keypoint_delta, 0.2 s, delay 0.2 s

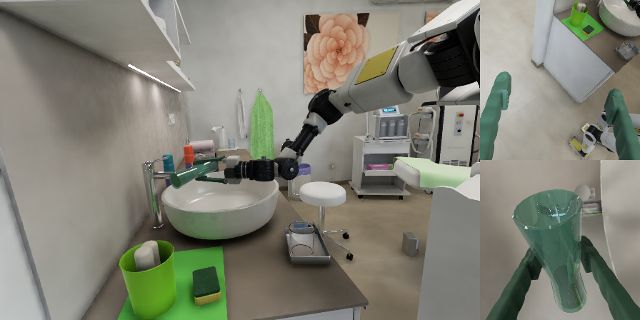R -172 222 850, -97 0 24, 2 100 6, 44. L 330 -53 -224, -57 58 58, 66 -9 75, 124. Camera 1220, -1 22 97, 100 7 0

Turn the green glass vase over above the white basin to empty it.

R500498500506515520496486478 L501500500
